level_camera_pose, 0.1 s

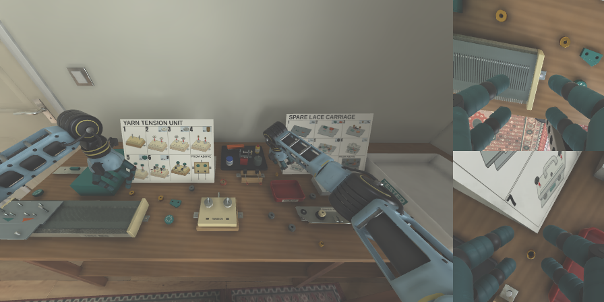R 265 510 518, 38 90 22, 50 0 -87, 26, tips 19 -21 131, 19 21 131, -19 21 131, -19 -21 131. L -358 413 324, 0 100 0, 99 0 17, 36, tips 19 26 131, 19 -26 131, -19 -26 131, -19 26 131. Base. Head 0 40. Camera 596, 0 65 76, 100 0 0
R566627380538590522550500413026t500500500i500500500m500500500r500500500 L410603331500600500599500517036t500500500i500500500m500500500r500500500 B500500500 E500500

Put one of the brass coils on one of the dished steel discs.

R567632379538590522550500414026 Li500500501r500500501
